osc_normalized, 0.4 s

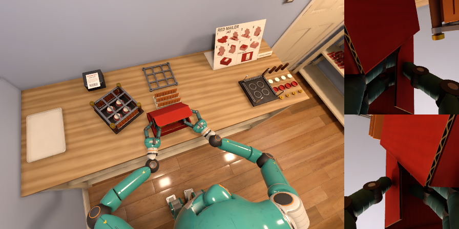R 586 -94 110, 92 39 -6, -39 87 -28, 22, tips 0 -21 145, 12 19 147, -12 16 146. L 578 120 111, 95 -29 -6, 30 91 28, 0, tips 0 8 145, 12 -9 147, -12 -4 143. Base. Camera 266 184 974, 36 -20 -91, -33 -94 8

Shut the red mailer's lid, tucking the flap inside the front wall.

[-0.239, -0.034, 0.029, 0.016, 0.026, -0.026, 0.49, 0.000, -0.008, 0.000, 0.000, 0.040, -0.007, 0.000, 0.043, 0.000, 0.000, 0.000, 0.000, 0.000, 0.000, 0.000, 1.00, 0.000, 0.000, 0.000, 0.000, 0.000, 0.000, 0.000, 0.000, 0.000, 0.000, 0.000, 0.000]
